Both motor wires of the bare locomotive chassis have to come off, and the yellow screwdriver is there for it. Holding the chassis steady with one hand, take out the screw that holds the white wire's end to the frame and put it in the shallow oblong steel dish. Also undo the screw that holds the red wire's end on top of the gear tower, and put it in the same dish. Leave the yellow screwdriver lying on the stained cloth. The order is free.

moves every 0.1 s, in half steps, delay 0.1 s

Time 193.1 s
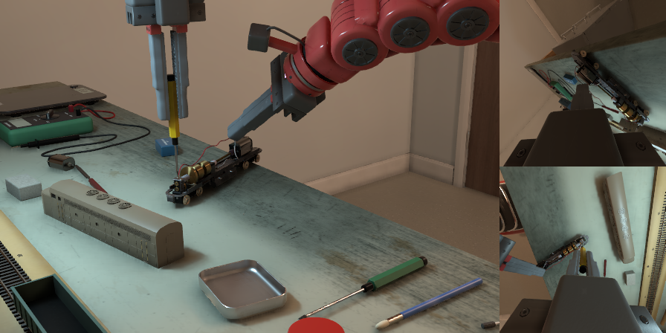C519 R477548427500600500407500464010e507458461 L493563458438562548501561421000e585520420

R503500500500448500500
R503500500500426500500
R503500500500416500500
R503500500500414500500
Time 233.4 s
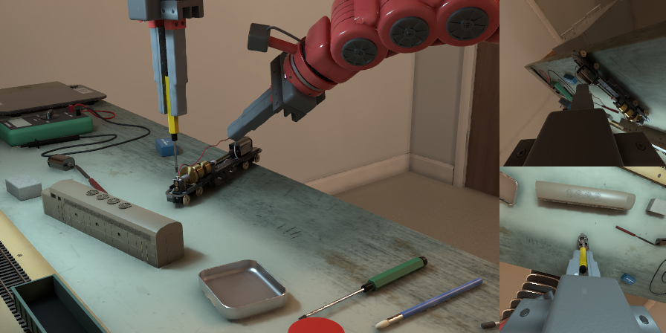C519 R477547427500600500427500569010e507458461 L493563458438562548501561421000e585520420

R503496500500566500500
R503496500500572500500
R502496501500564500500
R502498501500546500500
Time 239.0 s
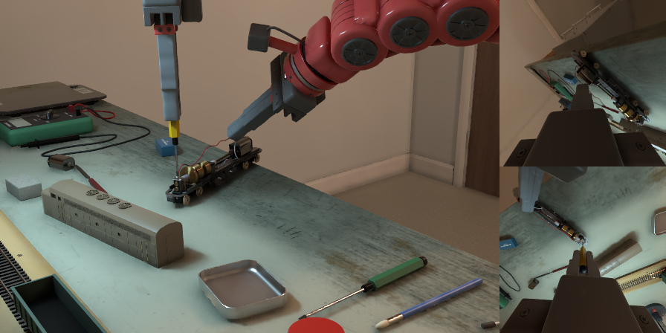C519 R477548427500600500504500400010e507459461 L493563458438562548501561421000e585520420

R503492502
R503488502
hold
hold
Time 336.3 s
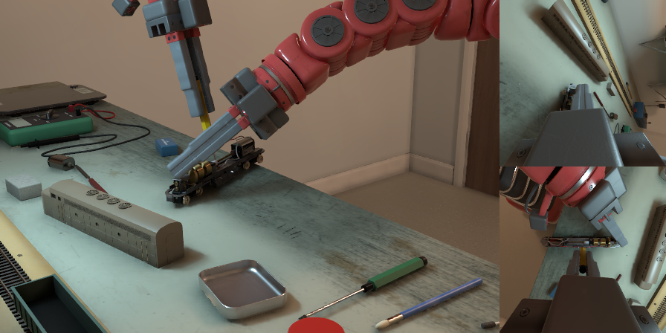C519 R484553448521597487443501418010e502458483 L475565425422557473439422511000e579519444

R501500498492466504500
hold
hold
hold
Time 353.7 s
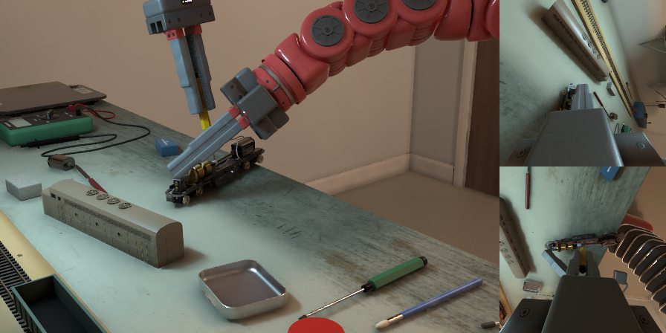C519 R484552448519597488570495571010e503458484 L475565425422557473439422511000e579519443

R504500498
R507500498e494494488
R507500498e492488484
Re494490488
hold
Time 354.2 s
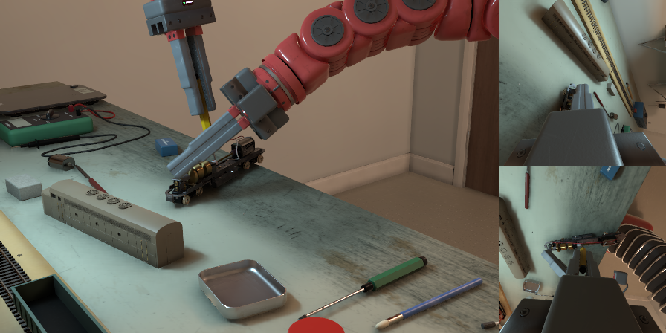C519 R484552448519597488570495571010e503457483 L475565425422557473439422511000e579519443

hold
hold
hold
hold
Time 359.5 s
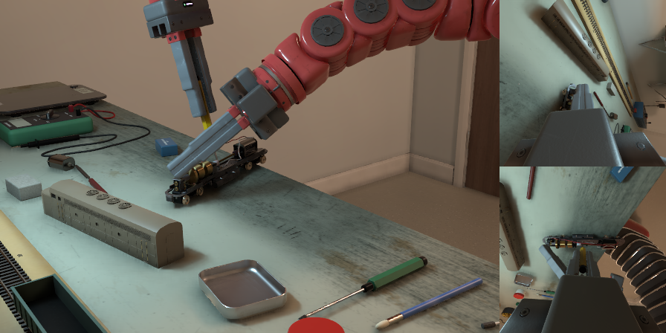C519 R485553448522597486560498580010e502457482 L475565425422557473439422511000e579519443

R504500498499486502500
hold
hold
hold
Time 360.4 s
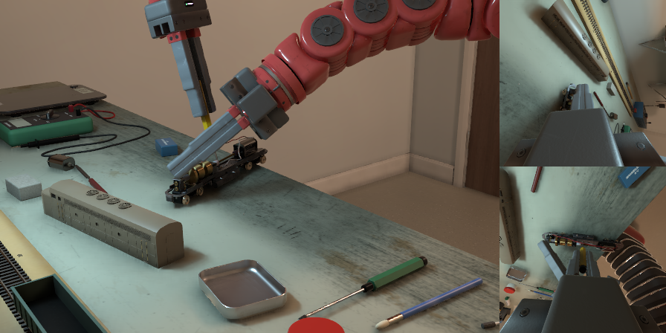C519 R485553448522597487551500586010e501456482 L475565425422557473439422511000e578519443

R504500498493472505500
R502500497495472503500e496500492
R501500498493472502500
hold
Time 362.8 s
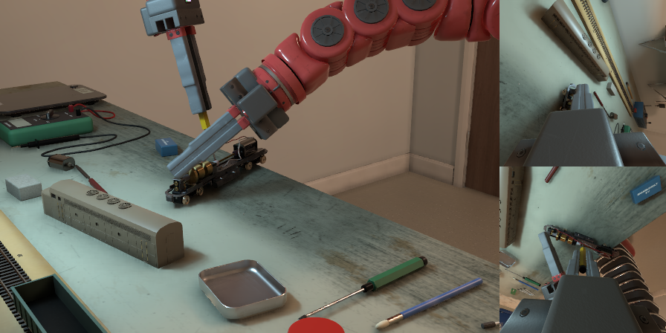C519 R484552448522597486530507595010e501456483 L475565425422557473439422511000e579519443

R499498502505530491500
R500498500506534489500
R499498502506534489500
R500498500506534489500
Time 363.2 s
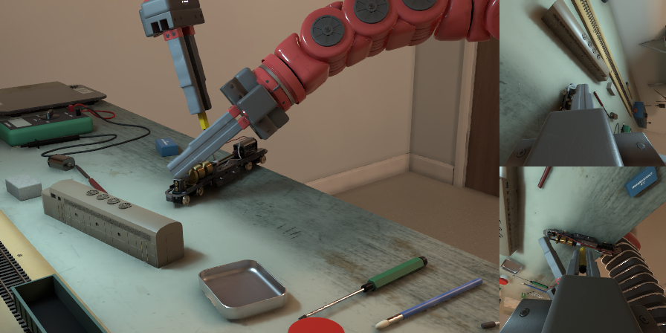C519 R483552449524596485544503590010e499456483 L475565425422557473439422511000e579519443

R500498503506536489500
R500498500507536488500
R499498502507536488500
R499500502507532488500
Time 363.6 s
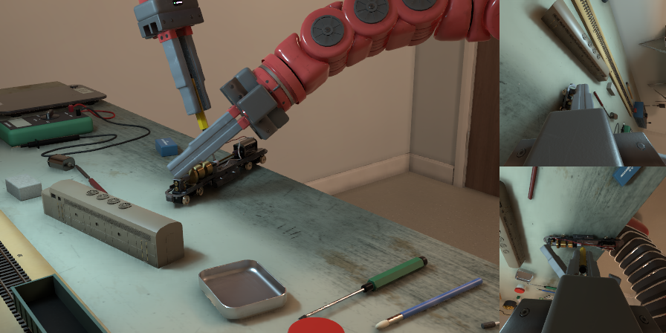C519 R483552449527595483561497580010e497456482 L475565425422557473439422511000e579519443

R500500503505524491500
hold
hold
hold
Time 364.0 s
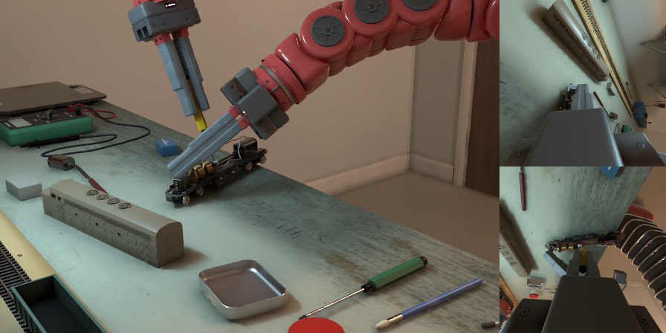C519 R482552449529594482571491569010e495456482 L475565425422557473439422511000e579519443

hold
R507498498
R509500495
hold
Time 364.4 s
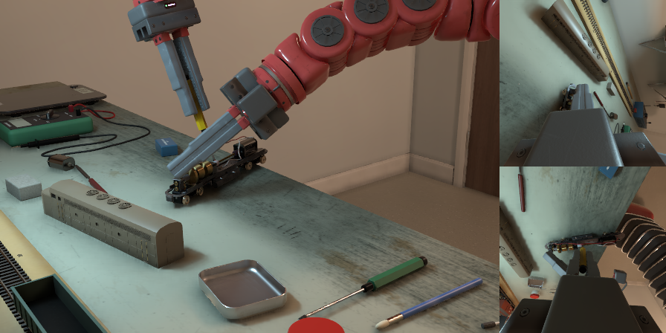C519 R482553449530594482572491569010e495456482 L475565425422557473439422511000e579519443

hold
R504498498
hold
hold
hold
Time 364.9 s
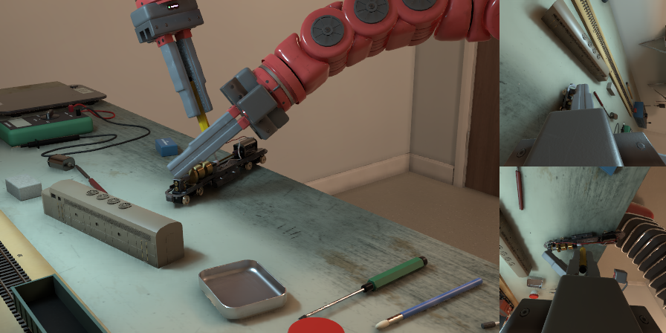C519 R483553449530594482572491569010e496456482 L475565425422557473439422511000e579519443

R503498500
R504498498
hold
R504498498
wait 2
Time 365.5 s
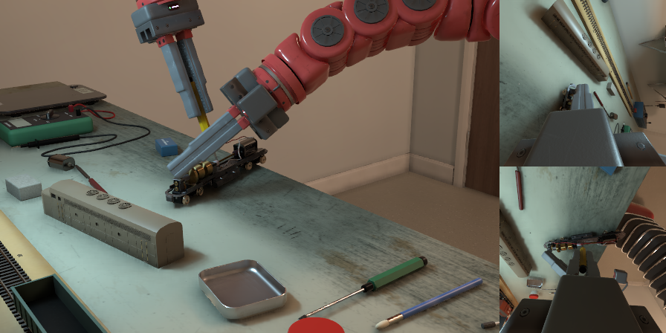C519 R483553449529594482572491569010e496456482 L475565425422557473439422511000e579519443

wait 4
R504498498
hold
hold
R504498498
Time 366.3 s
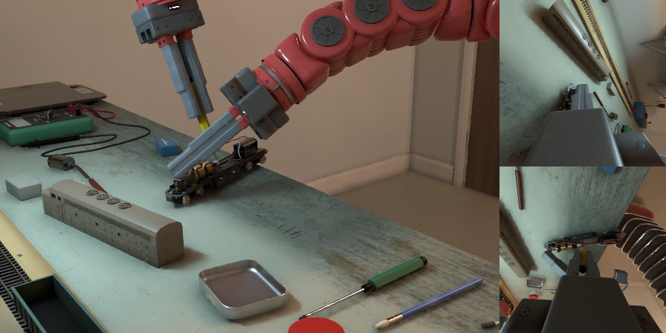C519 R483553449529594482572491569010e496456482 L475565425422557473439422511000e579519443

hold
hold
R504500498
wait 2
R504500498500498500500
R506500499496492502500
R504500498495484503500
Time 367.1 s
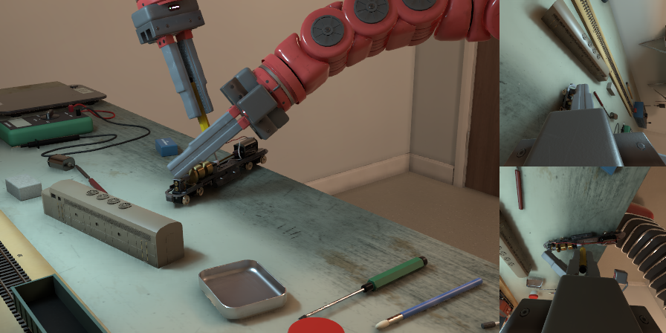C519 R483553448529594482571491569010e496456482 L475565425422557473439422511000e579519443

R504500498492478504500
R504500498492474504500
R504500498491472505500
R504500498491472505500
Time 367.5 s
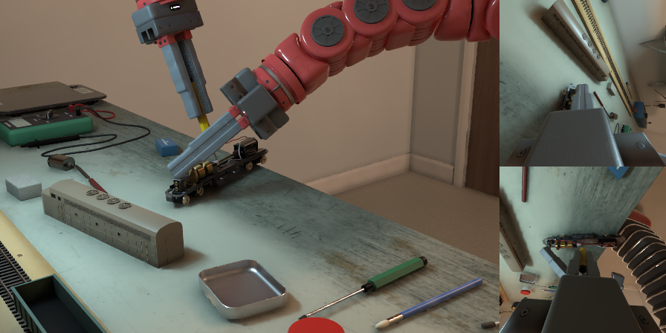C519 R483553448530594482563495578010e496458482 L475565425422557473439422511000e579519443

R504500498491472505500
R504500498491472505500
R504500498491472505500
R504500498491472505500
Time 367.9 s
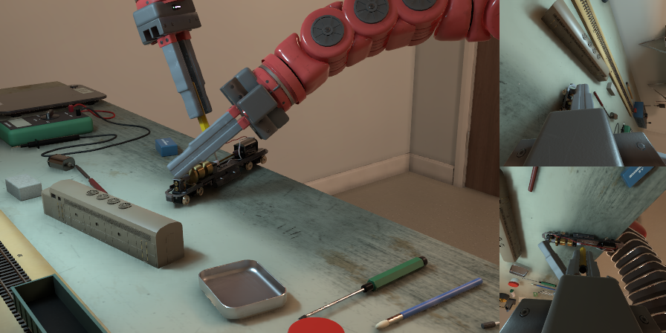C519 R483553448530594482550501587010e496459483 L475565425422557473439422511000e579519443

R506500499491472505500
R506500499491474505500
R506500499493482505500
hold
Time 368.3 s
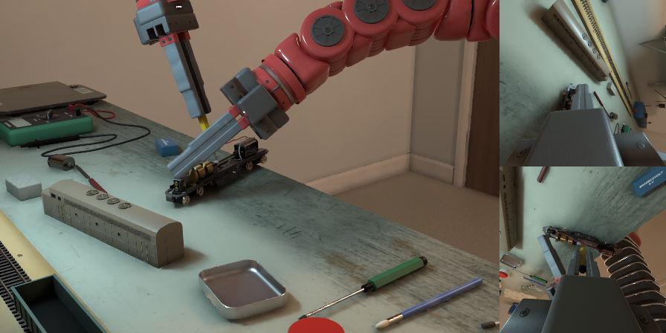C519 R483553448529594482536506593010e497461484 L475565425422557473439422511000e579519443

hold
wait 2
R503498500
R503496500
R502494501
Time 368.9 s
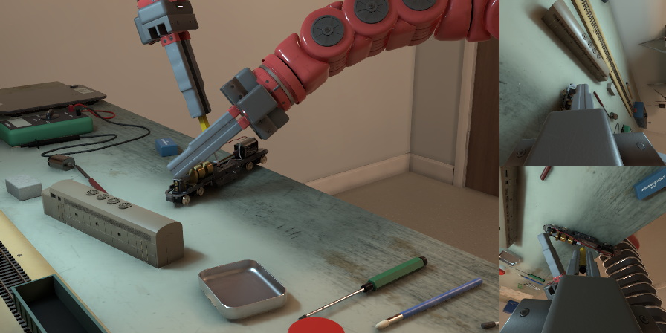C519 R484553448529594482534508594010e498461485 L475565425422557473439422511000e579519443

R500492503
hold
L503500500498500499500
hold
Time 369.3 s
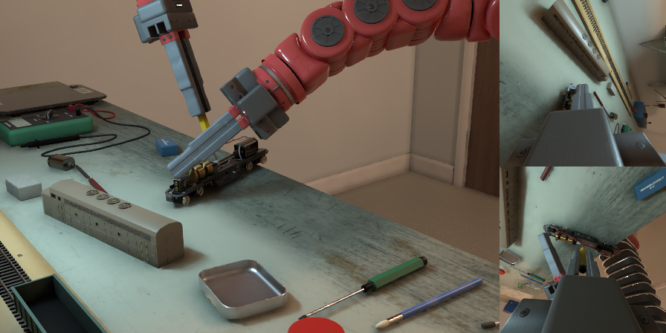C519 R483553449529594482534508594010e498460485 L475565425422557473439422511000e579519443

hold
hold
R503496500501508498500
R501496498505518497500
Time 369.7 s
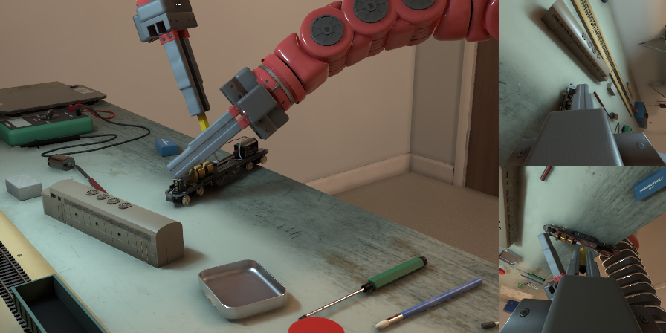C519 R483553449529594482534508594010e497460485 L475565425422557473439422512000e579519443

R501498498507524495500
R502498497509526495500
R503498500509528495500
R503498500509528495500
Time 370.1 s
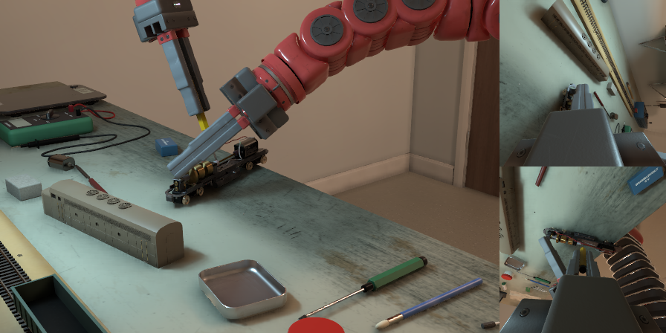C519 R483552449530594482546503589010e497459484 L475565425422557473439422512000e579519443

R503498500509528495500
R503496500509528495500e497500495
R504496501508528496500
R504496501508528496500
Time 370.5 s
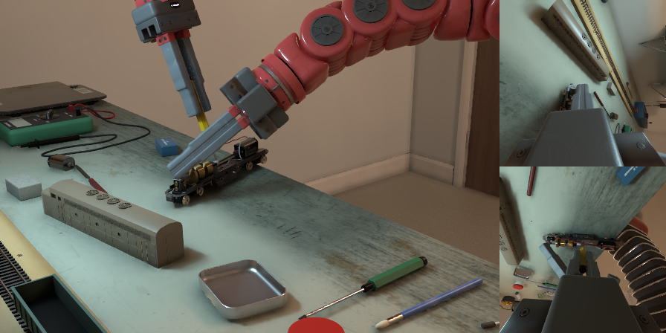C519 R483553449530594482558498581010e496458483 L475565425422557473439422512000e579519443

R503496500508528496500
R501496498509526495500
R501498498507518495500
R503498500504510498500
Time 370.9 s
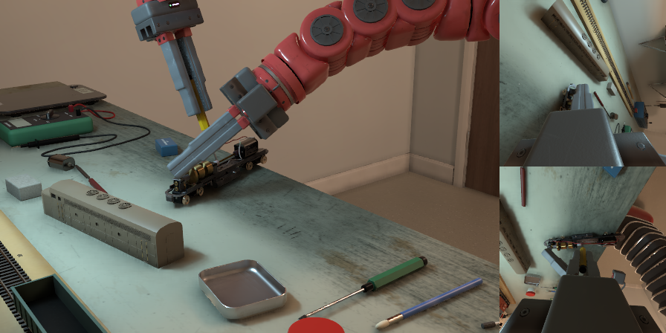C519 R483552449529594481570492571010e496456483 L475565425422557473439422512000e579519443

hold
hold
hold
hold
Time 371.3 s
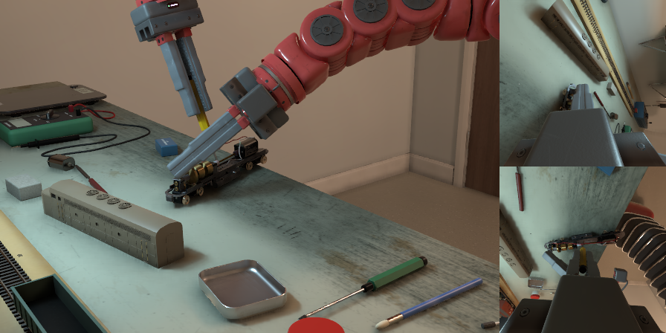C519 R483552449529594482573490568010e496456482 L475565425422557473439422512000e579519443

R505498497
R505500497
R507500498
hold
R504498498
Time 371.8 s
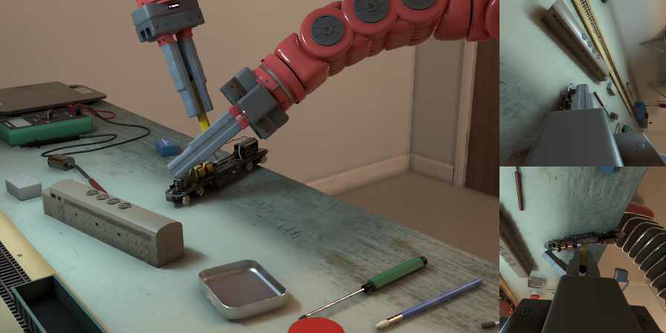C519 R483553448529594482573491568010e496456482 L475565425422557473439422512000e579519444

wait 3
R504498498
R504498498498500499500
hold
hold
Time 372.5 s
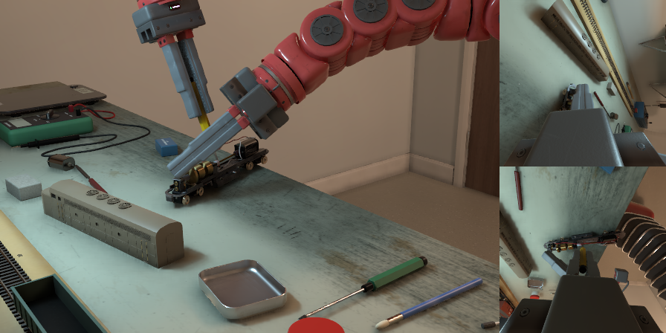C519 R484553448529594482573490568010e496456482 L475565425422557473439422512000e579519444

hold
R504498501
hold
hold
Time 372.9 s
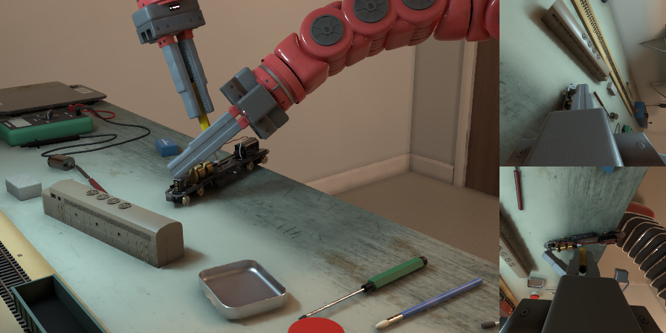C519 R484553448529594482573491568010e496456482 L475565425422557473439422512000e579519443

hold
R503496500
R503494500
hold
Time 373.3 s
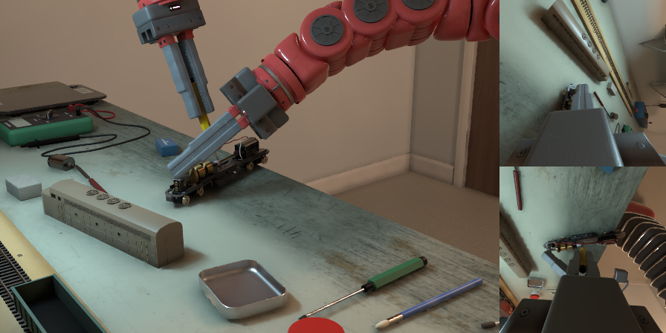C519 R484553449529594482573491568010e496456482 L475565425422557473439422512000e579519443

hold
hold
hold
R504496498
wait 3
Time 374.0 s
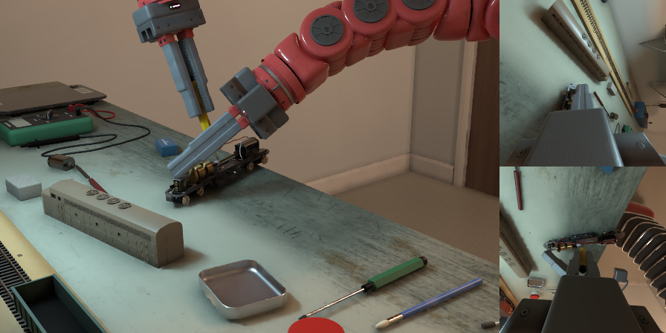C519 R484553449529594482573490568010e496456482 L475565425422557473439422512000e579519443

R504498498
R504500498
hold
hold
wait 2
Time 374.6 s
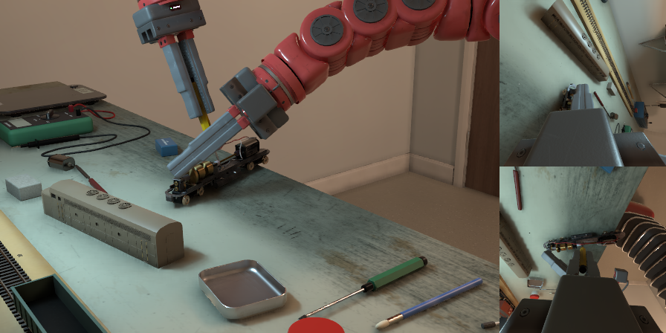C519 R484553448529594482573490568010e496456482 L475565425422557473439422512000e579519443

hold
R503500500
hold
R503502500
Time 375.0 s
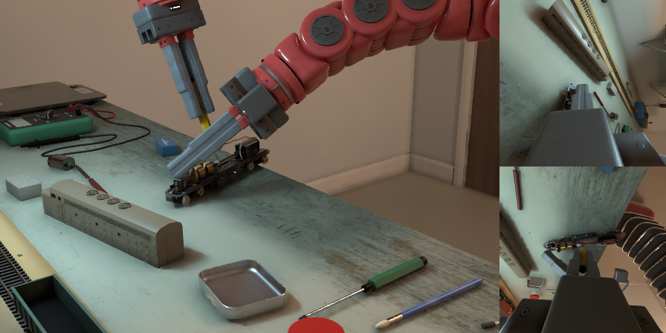C519 R484553448529594482573490568010e496456482 L475565425422557473439422512000e579519443

hold
hold
hold
R506502499498492503500
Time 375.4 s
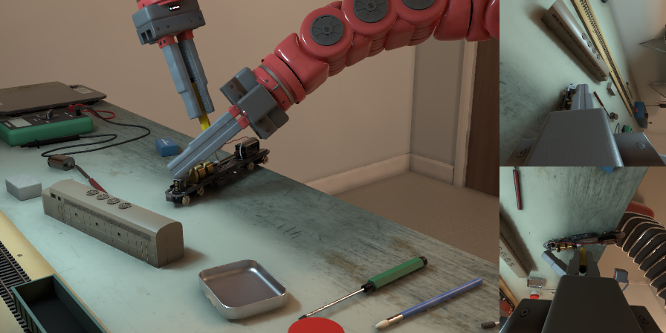C519 R484553448530594481573490568010e496457482 L475565425422557473439422512000e578519443

R503502500495484503500
R504502498493476505500
R506502499492474507500
R506502499492474507500
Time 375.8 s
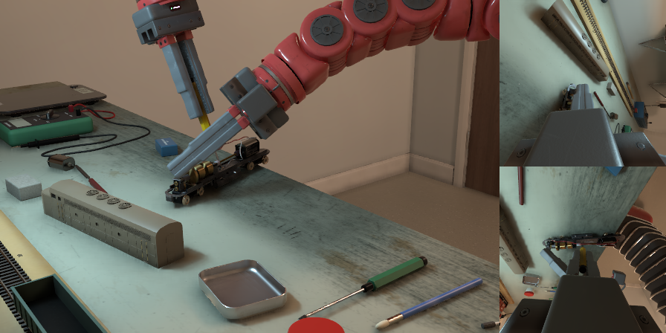C519 R484553448530594482566493575010e496458483 L475565425422557473439422512000e578519443

R504502501491474505500
hold
R504504501496490502500
hold
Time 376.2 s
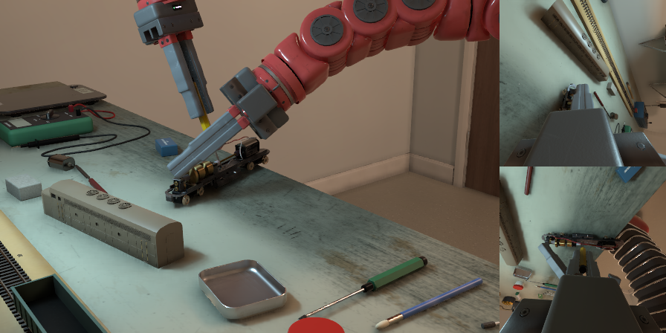C519 R484553449530594481557498582010e497459484 L475565425422557473439422512000e578519443

hold
hold
R503502500499492502500
R504502498496482505500
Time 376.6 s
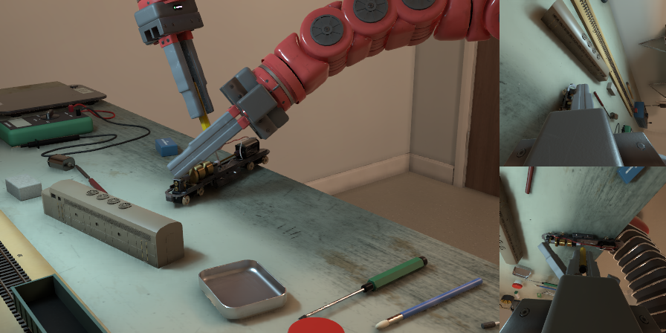C519 R484553449530594481556499583010e497459484 L475565425422557473439422512000e578519443

R503502500493476505500
R506502499492474507500
R504504501491474505500
R506502499492474507500
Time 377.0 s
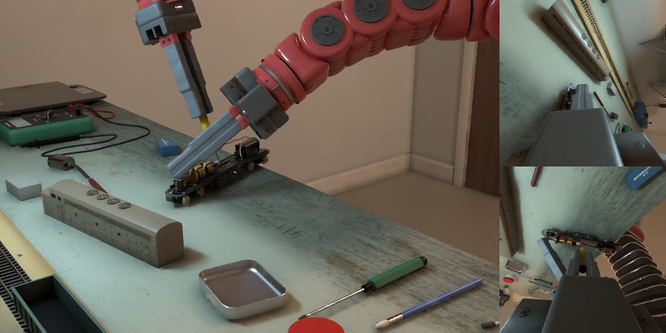C519 R484553449530594482545503589010e497460484 L475565425422557473439422512000e578519443

R504502501493482505500
hold
R504502501499496502500
hold
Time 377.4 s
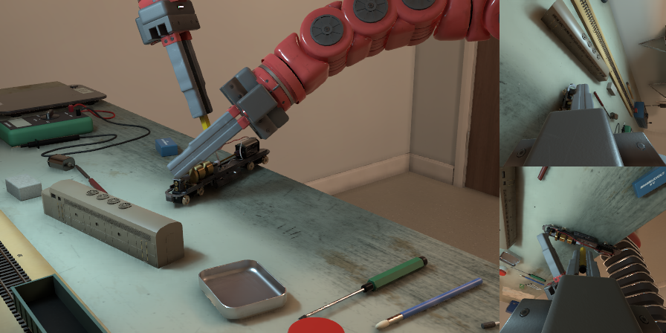C519 R484553449529594481536507593010e498461485 L475565425422557473439422512000e578519443

R504502498
hold
R503500500
R503498500
R502494501
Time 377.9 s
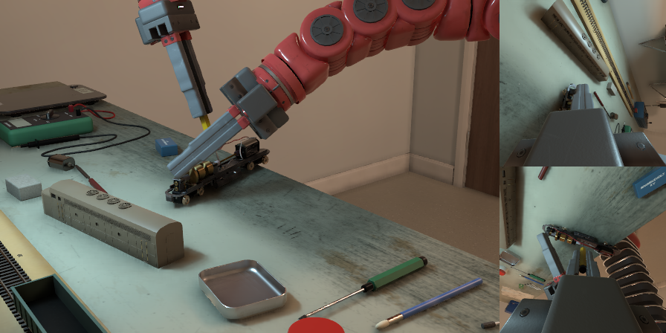C519 R484553449529594482535507593010e498461485 L475565425422557473439422512000e578519443

R502492501
R500492503
hold
hold
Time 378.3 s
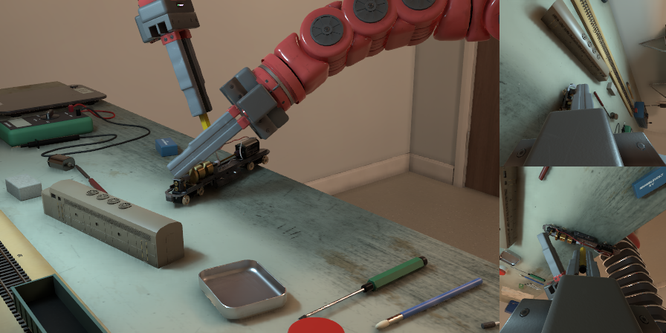C519 R484553449529594482535507593010e498460485 L475565425422557473439422512000e579519444

hold
hold
R500496500
R497496500
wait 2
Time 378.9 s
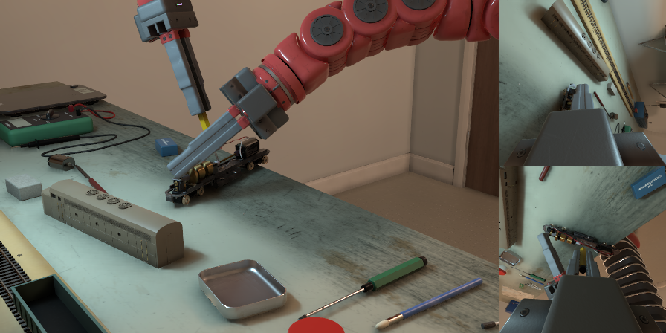C519 R483552449529594482535507593010e498460486 L475565425422557473439422512000e579519443

hold
R504496498504506501500
R505496497507514501500
R505496497510520500500
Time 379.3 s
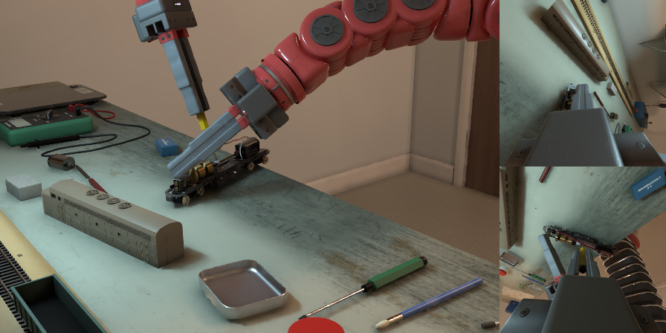C519 R483552449529594482536507593010e497460485 L475565425422557473439422512000e579519443

R505496497510524500500
R505498497510524500500
R505496497510524500500
R506494499509524502500
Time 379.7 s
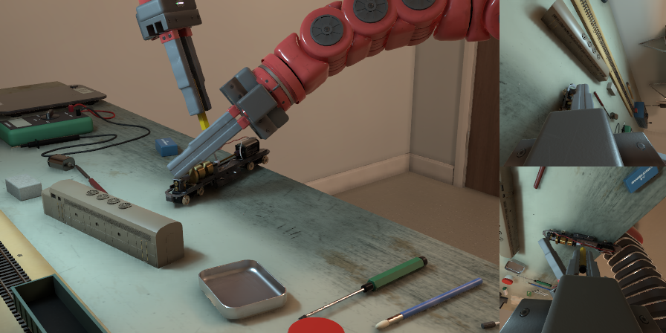C519 R483552449527595484547502588010e498457483 L475565425422557473439422512000e579519443

R506494499509524502500
R506496499509524502500
R506498499508526499500
R503496500508526499500
